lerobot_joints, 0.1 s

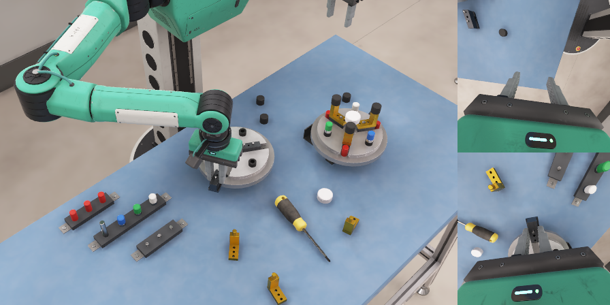R joints 90 63 -90 106 -90 90 -78, 558 -362 117, 0 -1 -100, -86 -51 0, 18. L joints 112 61 -98 135 -75 90 -16, 395 238 198, 0 0 -100, -100 0 0, 56. Torso joints 616. Base. Camera 1193 -871 1116, -50 43 -75, 66 75 0
{"right_j1.pos": 90.3, "right_j2.pos": 63.1, "right_j3.pos": -90.2, "right_j4.pos": 106.0, "right_j5.pos": -90.3, "right_j6.pos": 90.1, "right_j7.pos": -77.6, "right_grip.pos": 16, "left_j1.pos": 111.5, "left_j2.pos": 60.6, "left_j3.pos": -98.2, "left_j4.pos": 135.5, "left_j5.pos": -75.4, "left_j6.pos": 90.0, "left_j7.pos": -15.7, "left_grip.pos": 51, "t1.pos": 616.3, "forward.pos": 0.0, "left.pos": 0.0, "turn_left.pos": 0.0}

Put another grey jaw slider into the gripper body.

{"right_j1.pos": 90.6, "right_j2.pos": 62.4, "right_j3.pos": -90.6, "right_j4.pos": 106.8, "right_j5.pos": -90.1, "right_j6.pos": 89.9, "right_j7.pos": -76.7, "right_grip.pos": 0, "left_j1.pos": 111.4, "left_j2.pos": 60.6, "left_j3.pos": -98.3, "left_j4.pos": 135.6, "left_j5.pos": -75.7, "left_j6.pos": 89.8, "left_j7.pos": -15.6, "left_grip.pos": 51, "t1.pos": 618.1, "forward.pos": -0.1, "left.pos": 0.0, "turn_left.pos": 0.0}
